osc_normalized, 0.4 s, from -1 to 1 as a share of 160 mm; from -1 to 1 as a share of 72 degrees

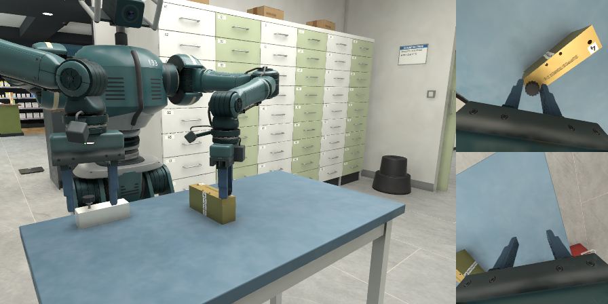R 498 -238 129, 0 0 -100, -16 -99 0, 58. L 479 73 80, 0 0 -100, -61 79 0, 35. Base. Camera 1056 -373 320, -77 61 -19, 62 79 0

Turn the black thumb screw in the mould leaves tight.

[0.000, 0.000, 0.000, 0.000, 0.000, 0.000, -0.05, -0.002, -0.001, -0.001, -0.003, -0.005, 0.476, 0.37, 0.000, 0.000, 0.000]
